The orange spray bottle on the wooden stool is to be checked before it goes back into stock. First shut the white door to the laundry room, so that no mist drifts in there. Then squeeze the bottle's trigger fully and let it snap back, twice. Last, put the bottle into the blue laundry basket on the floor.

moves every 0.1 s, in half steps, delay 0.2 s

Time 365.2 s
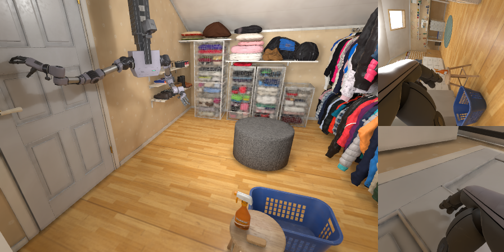C523 R218520574404529497475413458096t515488623i526604625m505606626r484606622l460603603e290548662 L494639744563569464534517592096t515512623i526395624m505394625r484394622l460398603e434585850

R471500512
R463498515
R459498517
R461496515
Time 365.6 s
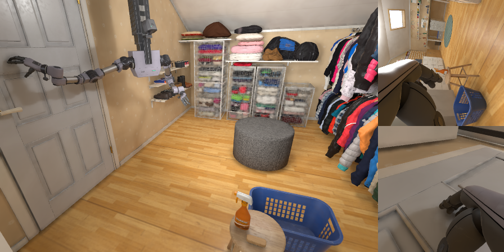C523 R214520575404527496477412458096t515488623i526604625m505606626r484607621l460603603e288547663 L495639744563569464534517593096t515512623i526395624m505394625r484394622l460398603e434585850

R469496512r500499501
R471496512497502492500
Rr500499502
hold
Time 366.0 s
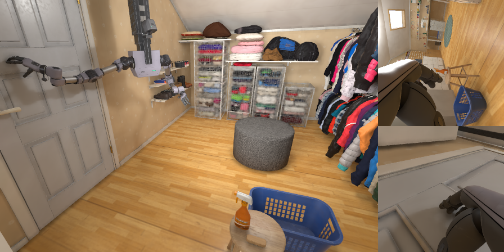C523 R211520576403525496479412457096t515488623i526604625m505606626r484607621l460603603e286546665 L495639744563569464534517592096t515512623i526395624m505394625r484394622l460398603e434585850

hold
R498496502497502492500 L496502494500500502500
R525496490498502494500t500501500m500499500r500498502l500499501 L497502488500498504500
R558498476497502488500r500497501 L507500481498496506500
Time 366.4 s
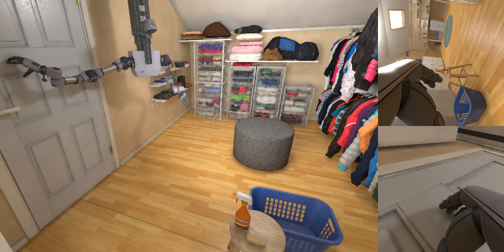C523 R211520576403523496481412456096t515488623i526604625m505606626r484607621l460603603e286546665 L495639744563569464534517592096t515512623i526395624m505394625r484394622l460398603e434585850

R588506463497498482500i500498501m500498500r500498500 L516496471499496508500
R609514458494492472500t500504501i500496501m500495500r500496499l501497501 L523492460499496512500
R623522453491484465500t500506502i500495501r500495499l501496502 L522488450497494516500t500499500i500501500m500501500r500502500l500501501
R637526452493478458500t500508501i500496500m500495500r500497499l501495503 L530484440497492518500t500496501i500502501
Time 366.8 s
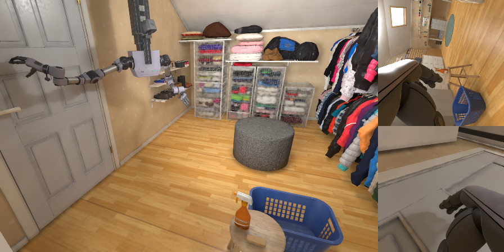C523 R221520572404528496476413457096t515489623i526604625m505605625r484604623l460601604e291549661 L496639740561571465531519593096t515512623i526395624m505394625r484394622l460398603e435588846

R641526455495474456500i500495500m500494500r500496499l501495503 L531480428498492522500t500499500i500502501r500501500
R640522462499472456500r500496500l501495502 L532474421498494526500t500497501i500503501r500502500l500501501
R642518465501470456500t500504500i500496500m500495500r501494500 L532470419498494528500m500502500l500499500
R646516471503468456500t500505500i499494500m500493500r501493500l501496502 L532466417500494528500t500497501m500501500r500503500l501502501
